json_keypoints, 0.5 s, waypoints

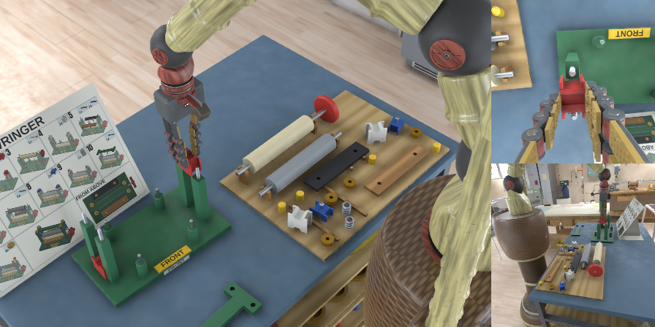R 627 159 1070, -1 0 -100, 6 100 0, 29. Base. Camera -245 782 2110, 52 -47 -71, -70 -71 -4
{"arm": {"points": [627.8, 159.4, 1190.5, 625.7, 134.8, 1070.5, 628.4, 183.6, 1070.4]}, "base": [0.0, 0.0, 0.000]}

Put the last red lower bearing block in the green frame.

{"arm": {"points": [627.3, 157.1, 1180.3, 626.1, 138.5, 1060.0, 628.4, 179.3, 1060.6]}, "base": [-0.1, -0.1, 0.000]}
